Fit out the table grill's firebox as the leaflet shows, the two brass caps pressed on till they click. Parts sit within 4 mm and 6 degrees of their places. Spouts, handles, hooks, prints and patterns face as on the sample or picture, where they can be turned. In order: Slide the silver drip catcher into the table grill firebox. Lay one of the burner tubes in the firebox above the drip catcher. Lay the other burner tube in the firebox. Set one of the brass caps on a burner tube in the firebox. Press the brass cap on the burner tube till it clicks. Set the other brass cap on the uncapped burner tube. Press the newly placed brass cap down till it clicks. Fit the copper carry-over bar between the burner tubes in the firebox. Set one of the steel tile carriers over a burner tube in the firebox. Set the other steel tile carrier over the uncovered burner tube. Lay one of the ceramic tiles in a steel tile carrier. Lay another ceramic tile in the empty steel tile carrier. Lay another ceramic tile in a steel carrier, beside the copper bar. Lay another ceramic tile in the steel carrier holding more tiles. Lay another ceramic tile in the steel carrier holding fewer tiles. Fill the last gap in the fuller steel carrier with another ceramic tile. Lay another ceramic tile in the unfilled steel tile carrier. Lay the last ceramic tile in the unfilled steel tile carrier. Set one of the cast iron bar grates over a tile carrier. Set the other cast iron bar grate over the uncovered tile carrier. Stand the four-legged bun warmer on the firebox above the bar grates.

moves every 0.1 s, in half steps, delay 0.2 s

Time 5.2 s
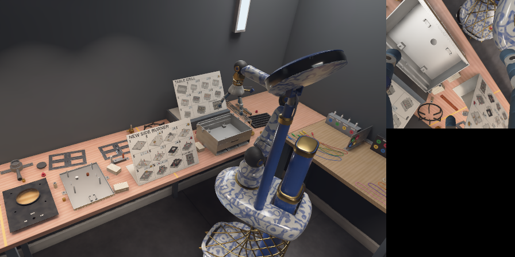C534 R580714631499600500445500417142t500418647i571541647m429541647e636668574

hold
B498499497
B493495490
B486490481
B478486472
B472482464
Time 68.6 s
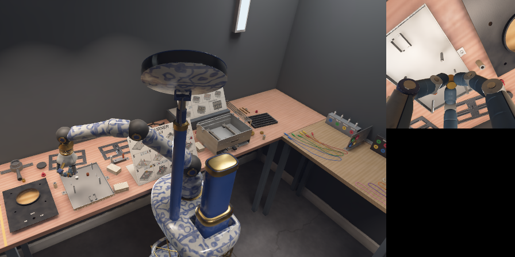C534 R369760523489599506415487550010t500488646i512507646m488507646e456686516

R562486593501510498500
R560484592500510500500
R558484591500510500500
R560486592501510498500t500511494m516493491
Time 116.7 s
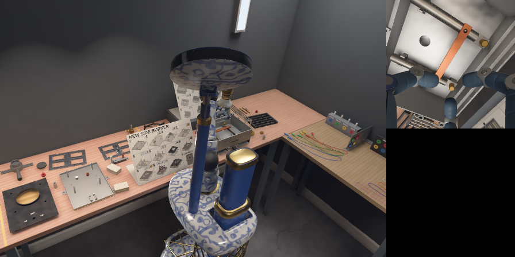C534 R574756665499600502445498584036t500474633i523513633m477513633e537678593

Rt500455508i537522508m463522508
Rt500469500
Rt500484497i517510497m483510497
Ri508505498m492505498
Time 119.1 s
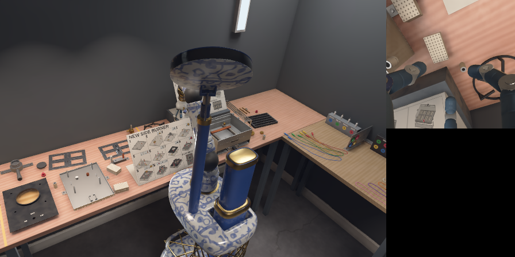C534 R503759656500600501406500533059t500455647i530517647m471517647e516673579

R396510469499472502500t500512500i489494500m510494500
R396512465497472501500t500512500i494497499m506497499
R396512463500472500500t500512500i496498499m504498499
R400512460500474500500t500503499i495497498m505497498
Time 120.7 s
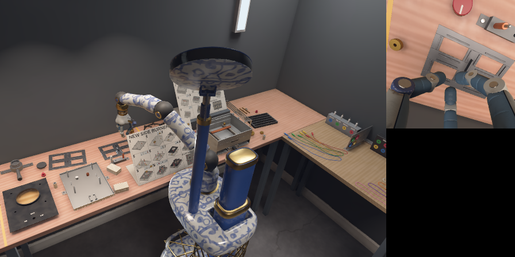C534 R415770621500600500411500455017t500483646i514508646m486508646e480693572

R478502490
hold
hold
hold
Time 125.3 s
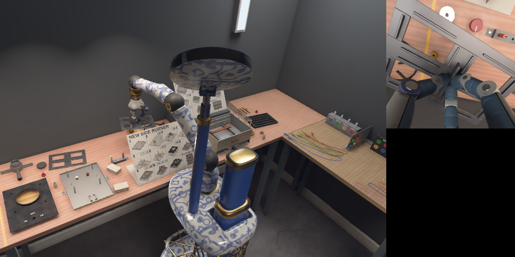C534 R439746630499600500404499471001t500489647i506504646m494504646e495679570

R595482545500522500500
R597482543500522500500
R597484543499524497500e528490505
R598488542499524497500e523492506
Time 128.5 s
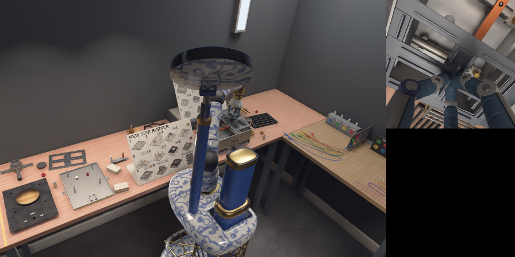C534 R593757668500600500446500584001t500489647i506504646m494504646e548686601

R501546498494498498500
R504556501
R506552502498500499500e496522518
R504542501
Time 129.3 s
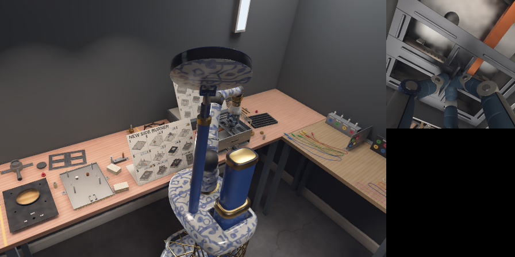C534 R593771669501600497445503584001t500489647i506504646m494504646e547692605

hold
hold
R500500500t500509496i490494494m510494494
Rt500503499i497498498m503498498
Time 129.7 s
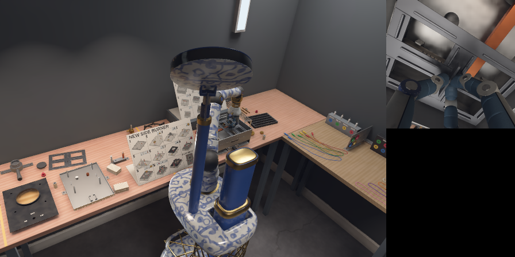C534 R593772668501600497445503583001t500489647i506504646m494504646e547691605

Rt500499500i501500500m499500500
Rt500499500i501500500m499500500
Rt500498500i502500500m499501500
Rt500498500i502501500m498501500
Rt500495500i506503500m494503500
Rt500496499i506503500
Rt500498499m495502500
hold
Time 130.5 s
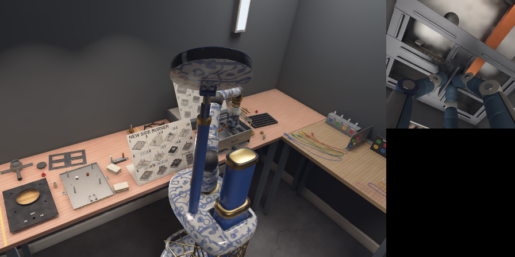C534 R593772668501600497445503583009t500485647i509506646m491506647e547692605

R500496500t500501500
R500478500
R500456500
R500430500
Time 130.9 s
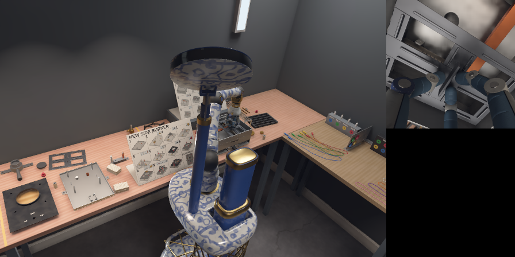C534 R593772668501600497445503583017t500483646i514509646m486508647e547691605

R500408500
R500398500
R496396499
R472410497500494500500
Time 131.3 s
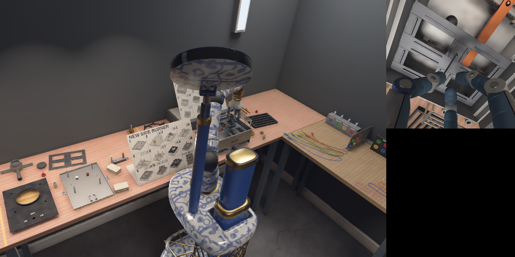C534 R593758668501600497445503583017t500484647i514509646m486508647e548688602

R443430493500486500500
R415466488500480500500
R401498486500476500500
R395510486500474500500e439468462
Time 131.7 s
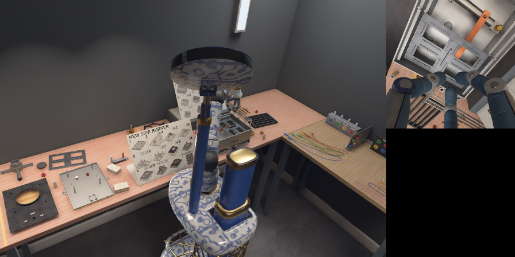C534 R587738668501600497441503581017t500484647i514509646m486508647e547684598

R393512485499474502500e445474464
R393512485499474502500
R393512485500474500500
R395512486500474500500
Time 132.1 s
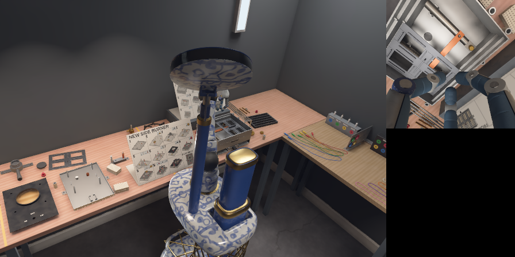C534 R565739665502600498427502568017t500484647i514509646m486508647e534676590

R395512486499474502500
R393510485499474502500
R395512486500474500500
R395512486500474500500
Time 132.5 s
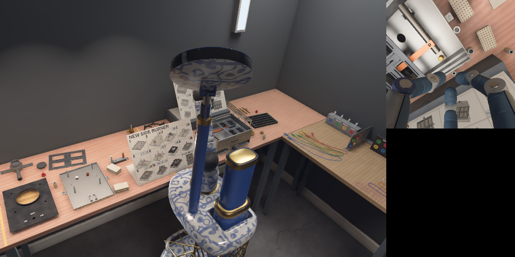C534 R541742662502600499415502552017t500484647i514509646m486508647e526672582

R393512485499474502500
R395510486499476502500
R395512486499476502500
R395512486499474502500
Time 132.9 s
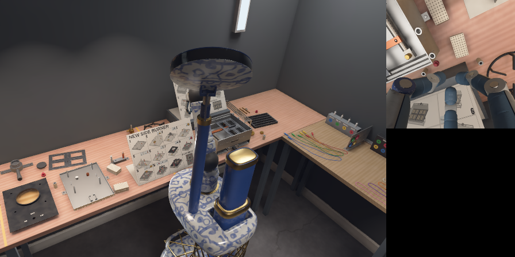C534 R521744659502600499407502537017t500484647i514509646m486508647e520671578

R395512486501474503500
R393512485501474503500e460514499
R395512486499474502500e457518502
R395512486499474502500
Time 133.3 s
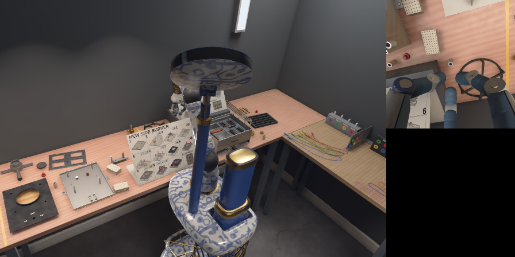C534 R495747655502600499401502516017t500484647i514509646m486508647e514673577

R397512486499474502500
R395512486501474503500
R393512485501476503500
R395512486499476502500
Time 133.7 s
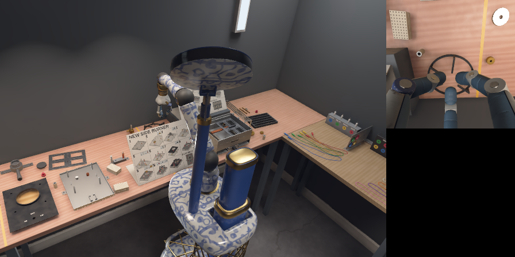C534 R475750653501600499400501499017t500484647i514509646m486508647e504678579

R395512486499474502500
R401512488501476503500
R411510489501478503500
R431508491499484502500
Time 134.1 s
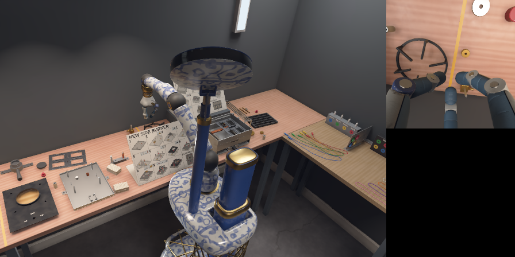C534 R449753649501600499403501477017t500484647i514509646m486508647e494687582

R453506495500490500500
R478502497502494501500
hold
R500500500499500502500
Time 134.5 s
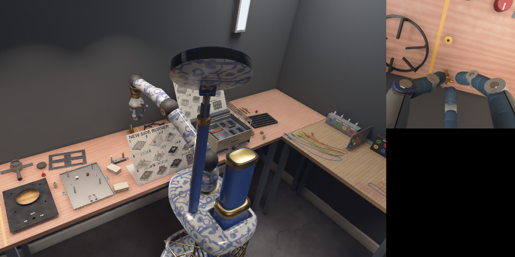C534 R433755647501600500406501465017t500484647i514509646m486508647e486698586

hold
hold
hold
B500503500
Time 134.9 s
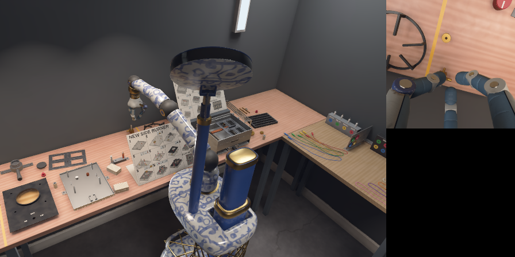C534 R432755647500600500407500464017t500484647i514509646m486508647e486699586

B500508500
B500514500
B500519500
B500525500
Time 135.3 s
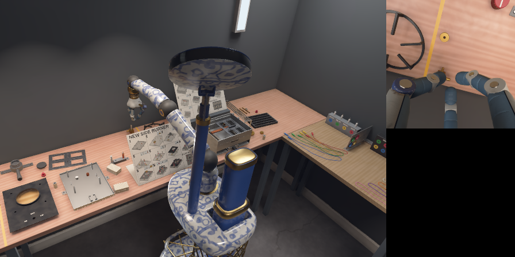C534 R430755646500600500407500464017t500484647i514509646m486508647e485699585

B500530500
B500535501
B500538501
B499542500
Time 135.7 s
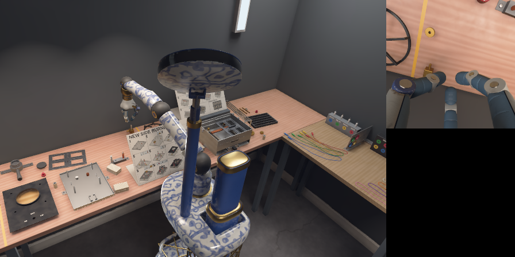C534 R421755639500600500407500464017t500484647i514509646m486508647e476699580

B499546500
B500549500
B500551501
B500553501
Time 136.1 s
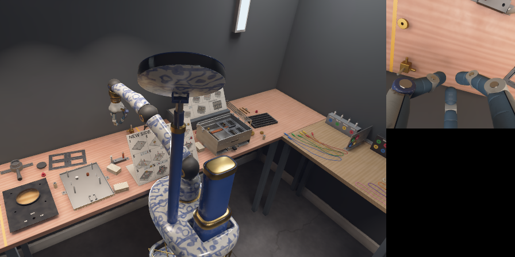C534 R405755629500600500407500464017t500484646i514509646m486508647e461699569

B500554500
B500555500
B499555500
B499554501
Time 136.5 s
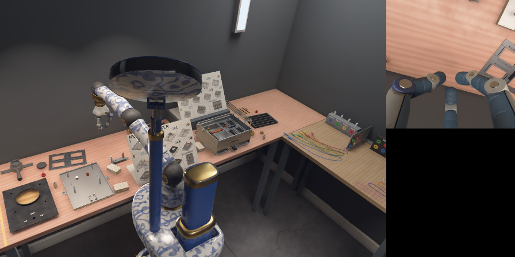C534 R388755618500600500407500464017t500484647i514509646m486508647e441699557

B500552501
B500550501
B500548500
B500544500
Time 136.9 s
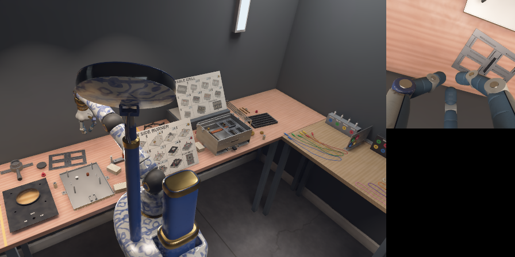C534 R365755603500600500407500464017t500484646i514509646m486508647e422699544

B500541500
B500537500
B500533500
B500528501
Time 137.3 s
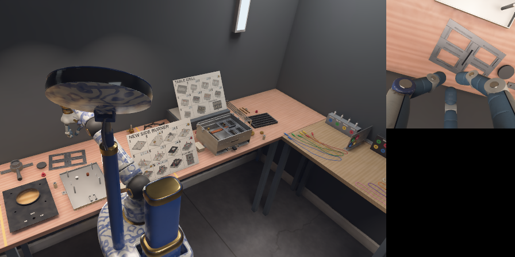C534 R351755594500600500407500464017t500484646i514509646m486508647e405699533

B500523500
B500517500
B499511500
B500505500
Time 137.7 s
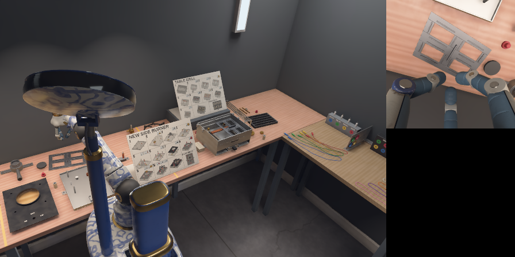C534 R340755587500600500407500464017t500484646i514509646m486508647e395699526

hold
hold
hold
hold
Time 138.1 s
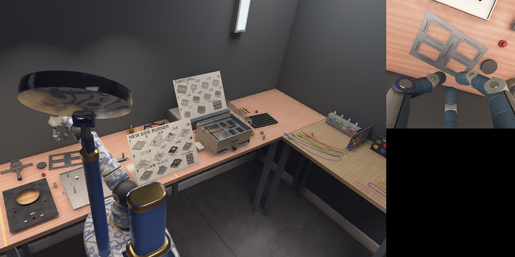C534 R338755585500600500407500464017t500484647i514509646m486508647e392699525

hold
R500520500
R502542501
R501564503
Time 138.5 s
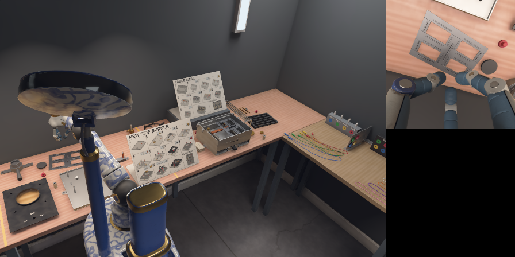C534 R338755585500600500407500464017t500484647i514509646m486508647e392699525

R501582503
R501594503
R501596503
R501588503
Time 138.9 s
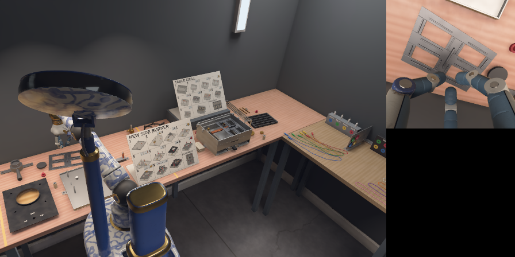C534 R338771586500600500407500464017t500484646i514509646m486508647e392699524

R501574503
R502554501
R501538498
R500518500
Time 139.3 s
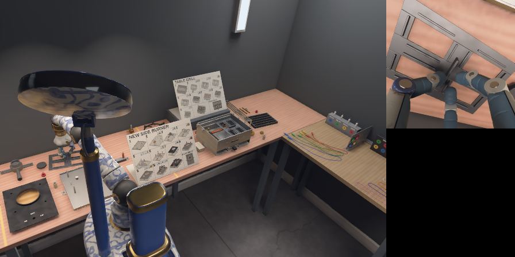C534 R339789586500600500407500464017t500484646i514509646m486508647e390704526

hold
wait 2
R500500500
Rt500503500i499499500m502498500
Rt500505500i497497500m504497500
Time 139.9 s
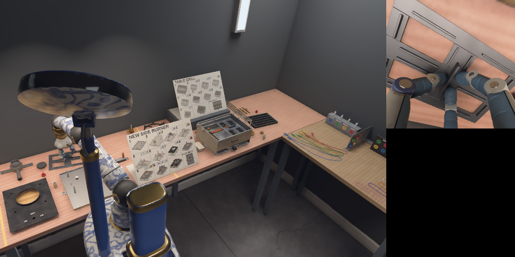C534 R339792586500600500407500464017t500484647i514509646m486508647e389706527

Rt500505500m504497500
Rt500505500i496498500m505497500
Rt500499500i496498500m505497500
Ri496498500m501500499
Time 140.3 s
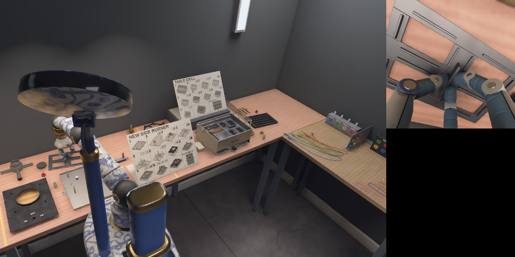C534 R339793586500600500407500464009t500488647i512506646m489506647e389706527

Ri495497500
Ri495497500
Ri495497500m499500500
Rt500505498i495497497m505497498
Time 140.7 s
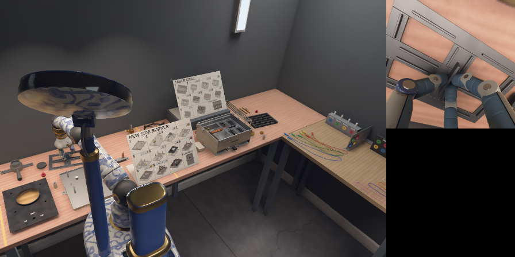C534 R339793586500600500407500464007t500486647i508505647m491506646e389706527

Rt500509496i491494493m510494495
Rt500512494i488492490m514492492
hold
hold
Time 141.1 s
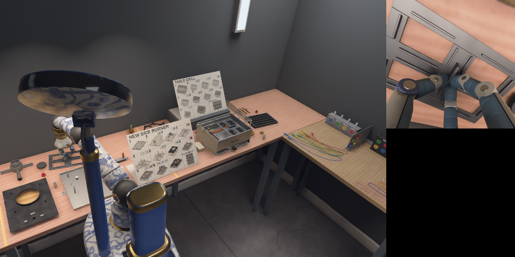C534 R339793586500600500407500464002t500488646i505504646m493504645e389706527

R500494500
R501478498
R503456499
R503428499
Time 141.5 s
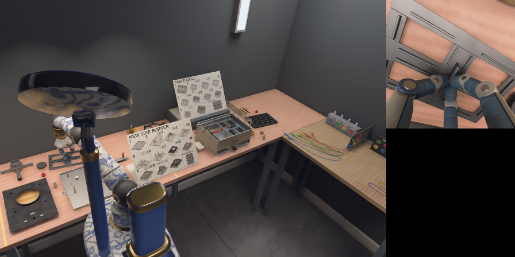C534 R339792586500600500407500464001t500488646i505504646m494504645e389706527

R503408499
R503396497
R507392498500502500500
R519394500500506500500
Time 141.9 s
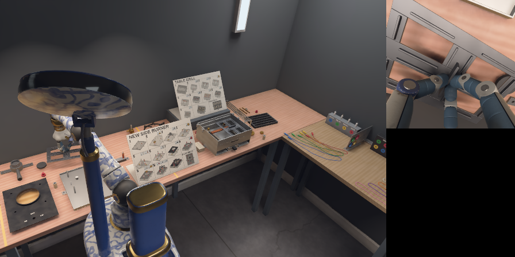C534 R339776586500600500407500464001t500488646i505503646m494504645e391700525

R533398503500510500500
R551408507498516499500
R566418510498522499500e530460487
R578432512500528500500e536454482
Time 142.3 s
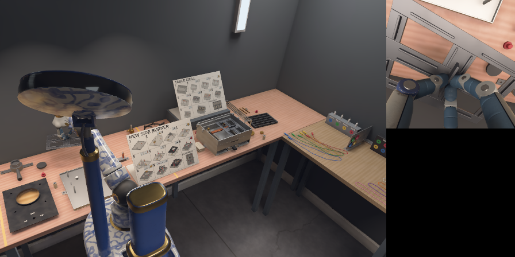C534 R343756586500600500405500468001t500488646i505503646m494504645e396693523

R587440511501530498500
R595446513499532497500
R594448515498532499500
R592448514500532500500
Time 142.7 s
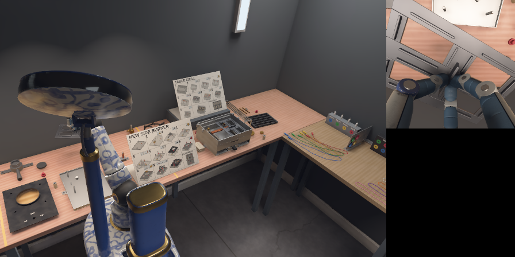C534 R362739589500600500401500490001t500488646i505503646m494504645e404683520

R590446514501532498500
R587448512501530498500
R580456512500528500500
R563466509498522499500
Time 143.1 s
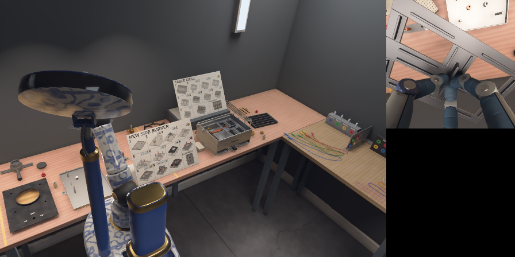C534 R382727592500600500401500514001t500488646i505503646m494504645e414676518

R540474505499514497500
R518488504501506498500
R506496502
hold
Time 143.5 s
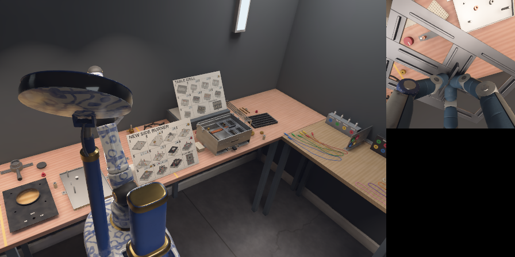C534 R393721593500600500404500528001t500488646i505503646m494504645e419674518

hold
hold
B500497500
B500491500
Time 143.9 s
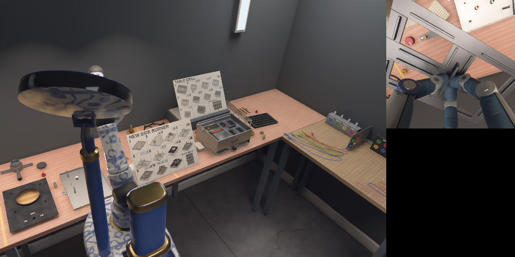C534 R394721594500600500404500528001t500488646i505503646m494504645e419674518

B500484500
B500478500
B500472500
B500467500
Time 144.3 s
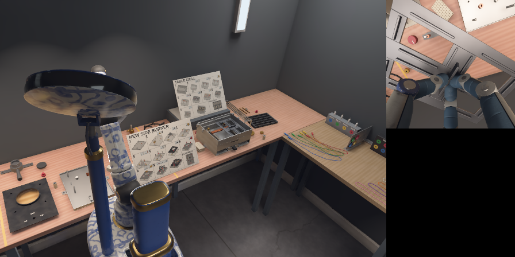C534 R398721596500600500404500528001t500488646i505503646m494504645e422674520

B500461500
B500457500
B500452500
B500448500
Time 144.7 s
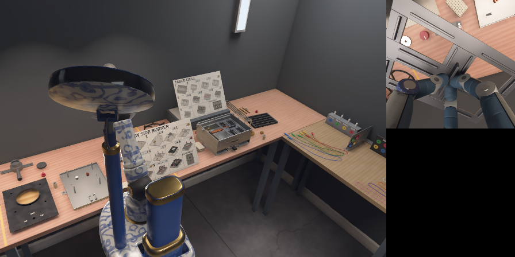C534 R411721605500600500404500528001t500488646i505503646m494504645e434674527

B500445500
B500443500
B500441500
B500440500
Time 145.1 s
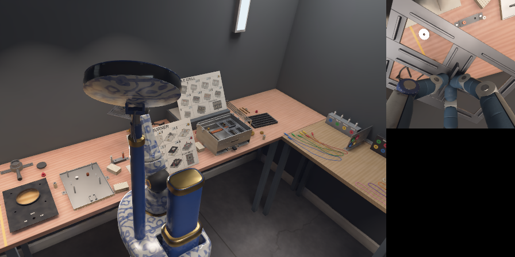C534 R430721617500600500404500528001t500488646i505503646m494504645e453674539

B500439500
B500439500
B500440500
B500442500
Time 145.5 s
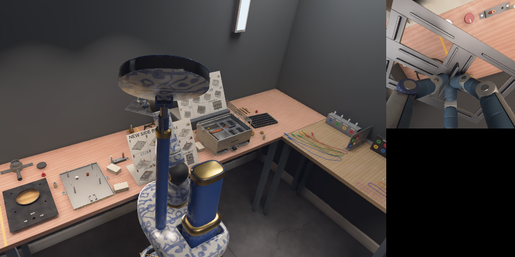C534 R452721632500600500404500528001t500488646i505503646m494504645e475674554

B500444500
B500447500
B500450500
B500455500
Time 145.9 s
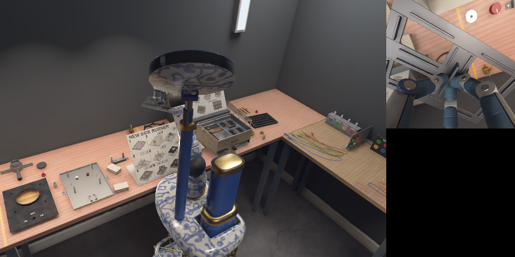C534 R473721645500600500404500528001t500488646i505503646m494504645e496674568

B500459501
B500464500
B500469500
B500475500
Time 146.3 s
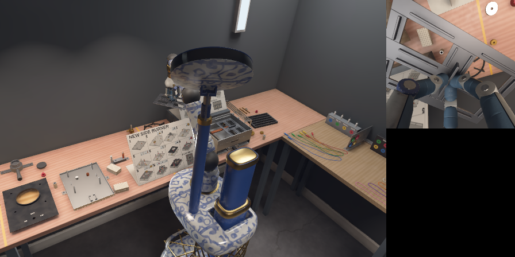C534 R489721656500600500404500528001t500488646i505503646m494504645e513674579

B500481500
B500488500
B500494500
hold
